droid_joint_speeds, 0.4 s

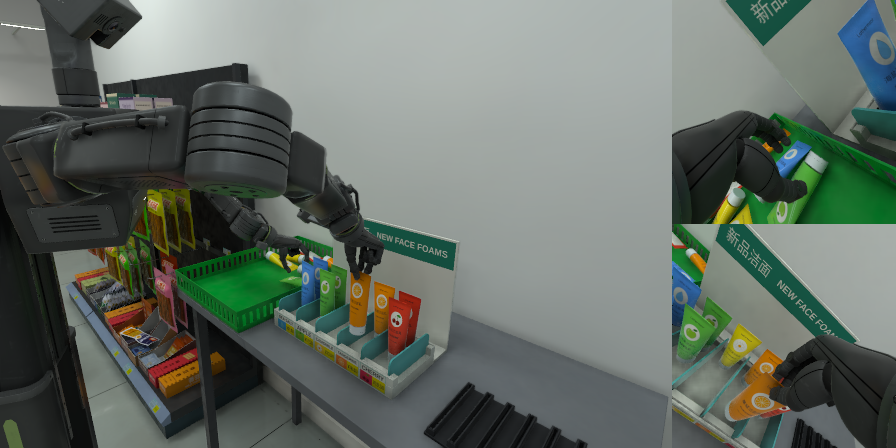R joints 105 50 -122 112 58 -38 54, 537 -155 223, 3 2 -100, 90 44 4, 1, tips 13 31 105, 21 45 105, 5 45 105, -8 35 47, -18 35 43. L joints 53 57 -93 118 -3 -66 99, 492 214 98, 28 1 -96, -95 -13 -28, 44, tips 13 -11 105, 20 -68 106, 5 -68 106, -8 -34 56, -18 -32 50. Torso joints 828. Base. Camera 253 -796 535, 32 90 -28, 94 -33 1

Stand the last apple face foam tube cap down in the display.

[-0.17, -0.24, 0.04, -0.34, 0.03, 0.11, -0.04, 1.00, 0.000, 0.000, 0.000, -0.003, -0.003, -0.001, 0.001, -0.003, -0.001, 0.000, 0.000, 0.000, 0.000, 0.000, 0.000, 0.08, -0.10, 0.18, -0.31, 0.72, 0.00, 0.03, 0.45, 0.000, 0.000, 0.000, 0.000, 0.000, 0.000, 0.000, 0.000, 0.000, 0.000, 0.000, 0.000, 0.000, 0.000, 0.000, 0.000, 0.000, 0.000, 0.000]
